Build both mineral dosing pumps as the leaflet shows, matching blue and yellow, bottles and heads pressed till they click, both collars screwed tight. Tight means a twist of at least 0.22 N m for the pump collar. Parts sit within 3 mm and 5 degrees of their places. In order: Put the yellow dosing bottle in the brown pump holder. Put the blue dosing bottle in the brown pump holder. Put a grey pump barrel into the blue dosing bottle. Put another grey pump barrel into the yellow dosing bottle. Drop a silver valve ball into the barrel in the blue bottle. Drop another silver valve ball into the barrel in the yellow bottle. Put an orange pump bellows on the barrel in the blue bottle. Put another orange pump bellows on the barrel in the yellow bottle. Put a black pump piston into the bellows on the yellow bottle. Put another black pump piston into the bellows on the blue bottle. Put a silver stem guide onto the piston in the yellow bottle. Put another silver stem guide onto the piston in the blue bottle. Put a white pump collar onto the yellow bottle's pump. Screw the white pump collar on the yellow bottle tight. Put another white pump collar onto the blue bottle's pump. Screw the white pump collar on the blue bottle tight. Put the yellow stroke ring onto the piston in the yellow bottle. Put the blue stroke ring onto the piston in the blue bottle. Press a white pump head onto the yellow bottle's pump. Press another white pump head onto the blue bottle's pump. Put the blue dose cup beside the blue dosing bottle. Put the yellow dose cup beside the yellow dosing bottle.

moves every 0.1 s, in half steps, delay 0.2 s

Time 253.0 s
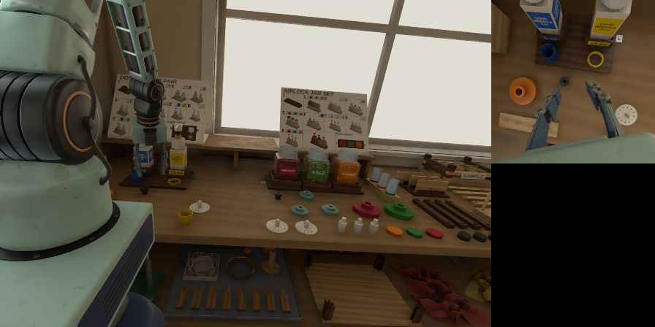C521 R432581436488595528591499542060e440442370

R586498415498464500500
R584498415498464500500
R582500415498464500500
R580502419498466500500
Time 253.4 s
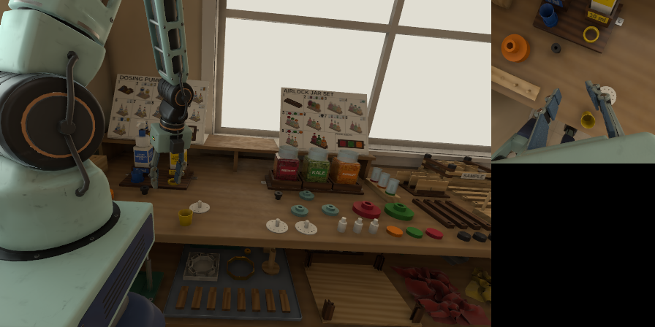C521 R451580418481595523576499565060e459438360

R575504424498470500500
R552514448500476500500
R527522473498484500500
R511518489
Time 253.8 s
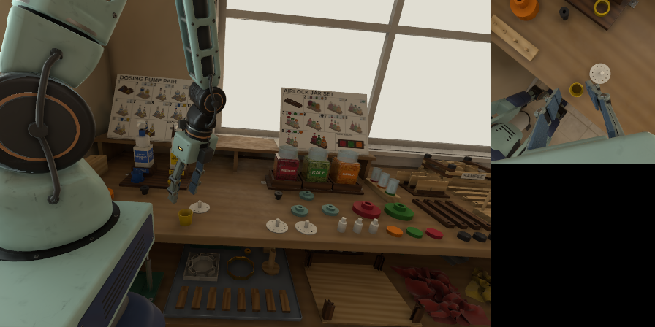C521 R467581401476595518558499581060e470437349

hold
hold
R500498502500500500500
R500500502
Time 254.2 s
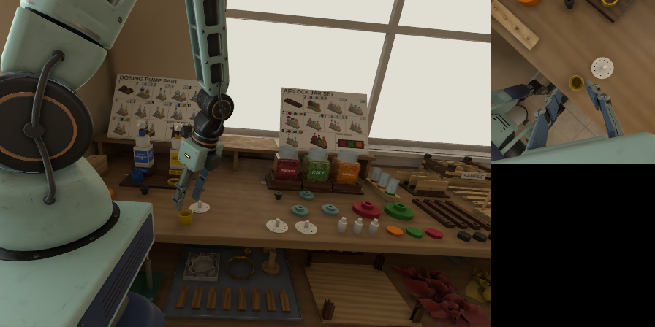C521 R469584398475596516554500584060e475439350

hold
R500502500
R499512506
R499524510
R496540514
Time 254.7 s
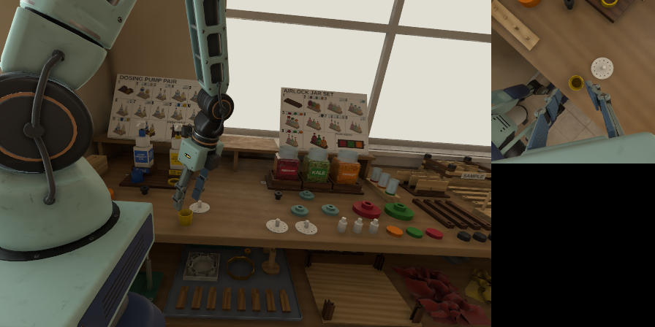C521 R469584399475595516554500584060e475439350

R492548515
R493542511
R493528505
R496514502
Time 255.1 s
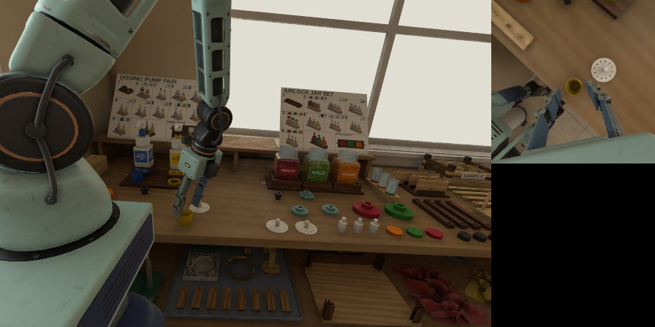C521 R468592401475595515554501584060e481445356

hold
hold
hold
R500500500500500500460
R500500500500500500460
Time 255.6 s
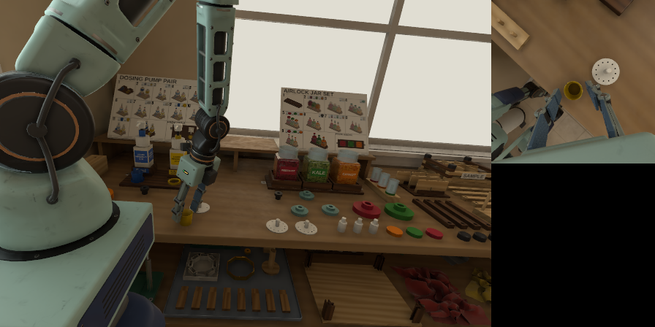C521 R468596402475596516554500584060e484448359

R500500500500500500460
R500500500500500500460
R500500500500500500460
hold
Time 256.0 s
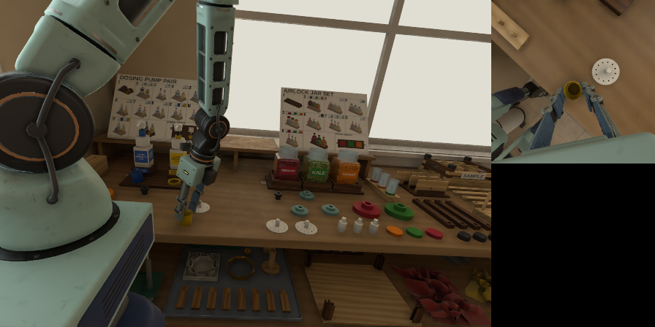C521 R468596402475596516554500584040e484448359

hold
hold
R500490500
R500472500500502500500e469478486
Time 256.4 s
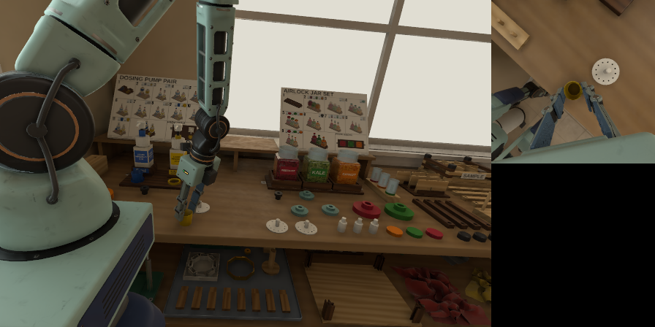C521 R468596402475596516554500584039e484448359

R497446506500512500500
R494418517500528500500
R483420544500540500500
R467452579500544500500
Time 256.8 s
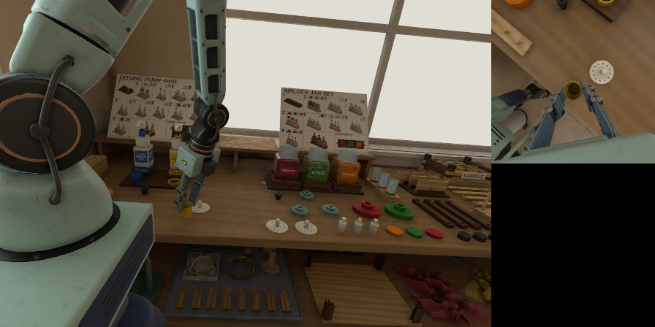C521 R467587403476596518560500580039e477443355

R456484606498544500500
R452496615500544500500
R453498611502544498500
R453498611502544498500
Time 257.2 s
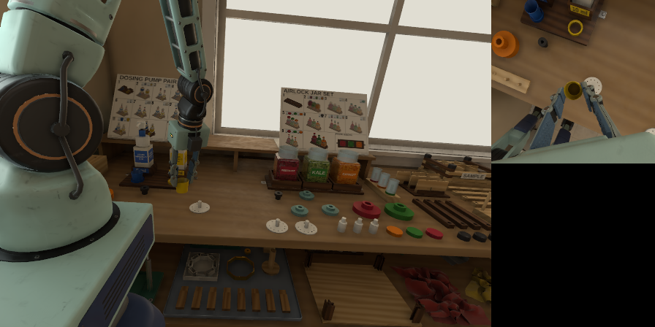C521 R459578422483596523583501556039e462437356

R453500613502546500500
R453500611502546500500
R458512602502542498500
R464536586502538498500
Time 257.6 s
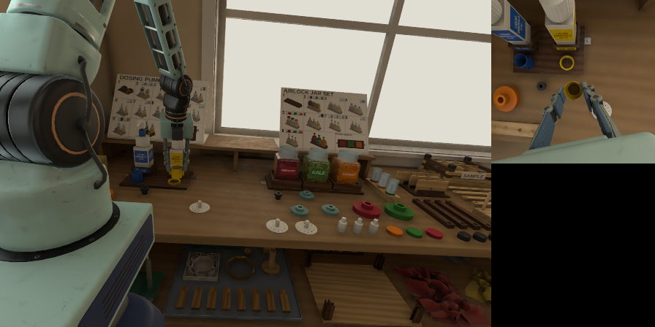C521 R449578446492596528597501525039e448442370

R475552560502528498500
R489552527
R500536504
hold
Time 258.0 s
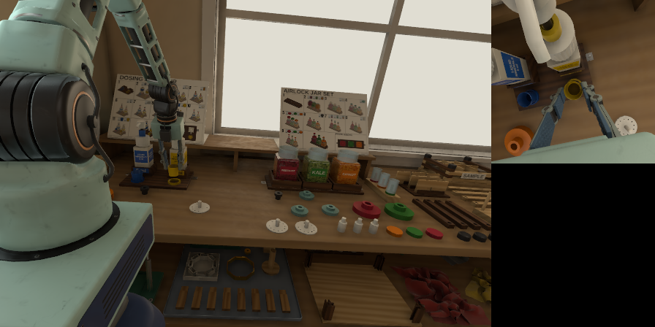C521 R441585463500596529600500501039e432453383

hold
hold
hold
hold
R502502500
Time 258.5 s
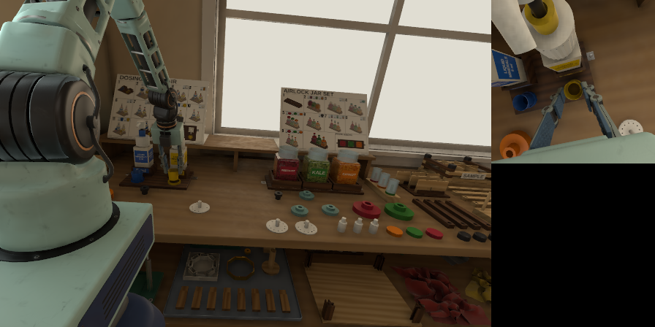C521 R441589462500596530600500501039e432455386

hold
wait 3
R502504500
R502508502
R502510502
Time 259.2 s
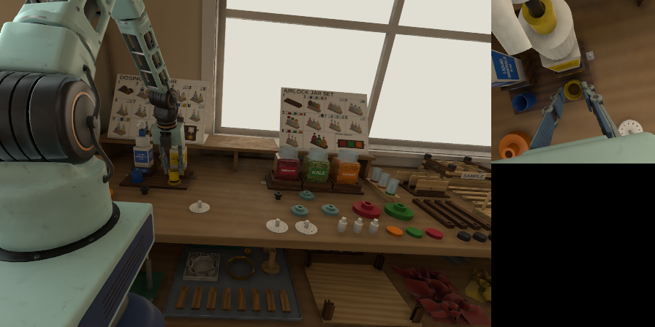C521 R441589462500596529600500501039e432455386

R500510500
R498508500
R498508500
R500508500
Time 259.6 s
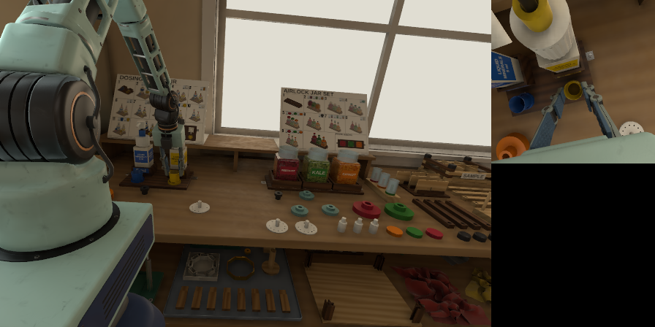C521 R442591463500596529600500501039e433457387

R500508500
hold
hold
R500502500500500500520
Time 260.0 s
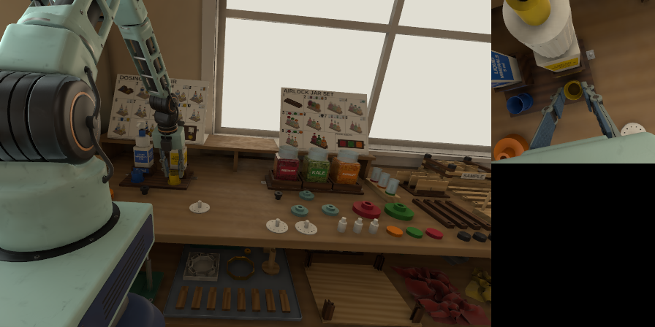C521 R442593463500596529600500501039e433457388

hold
hold
hold
R502496500
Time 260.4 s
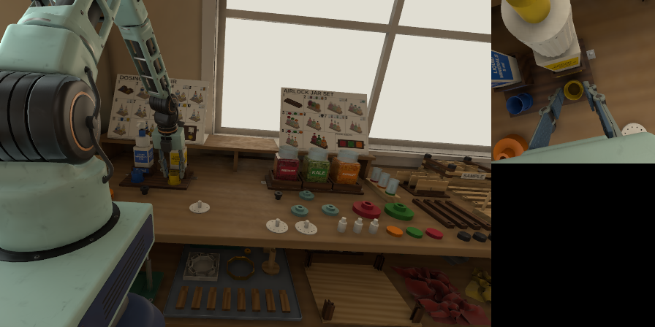C521 R442593463500596529600500501053e433458388

R502486500
R500472498
R493450491504500500500
R488432483508500501500
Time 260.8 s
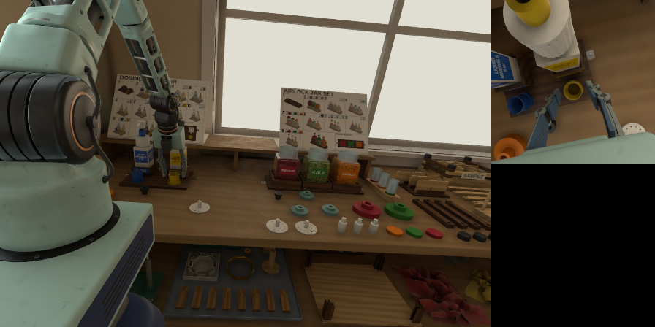C521 R442591463500596530600500501060e433457387

R480430467518500500500
R473438457526500499500
R471444452528500499500
R473452455526500501500
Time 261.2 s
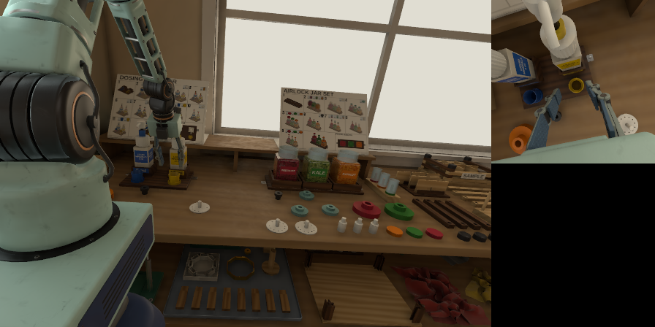C521 R439578459499593537600500501060e433447376

R480466465520500502500
R486478478512500501500
R493490491
R496498498
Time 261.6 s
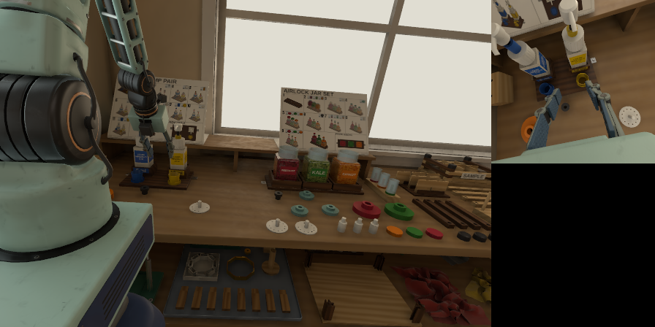C521 R434568449500584555600500501060e438437361

R500500500500500500500
hold
hold
hold
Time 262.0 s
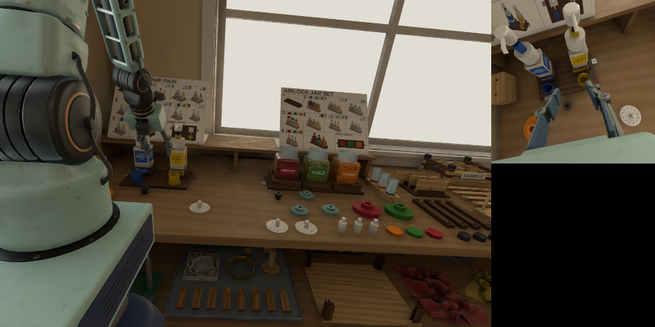C521 R433566447499583556600500501060e439436359

hold
hold
hold
hold
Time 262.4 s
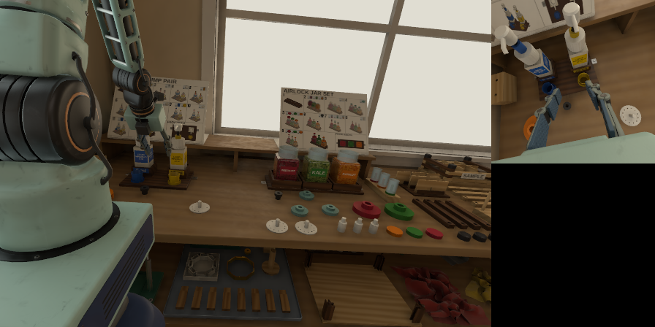C521 R433566447499583556600500501060e439436359

hold
hold
hold
hold
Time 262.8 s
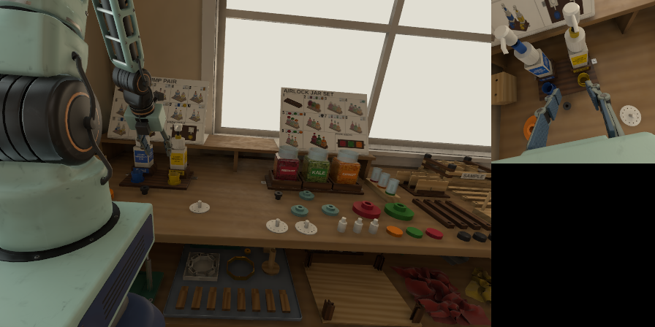C521 R433566447499583556600500501060e439436359

done
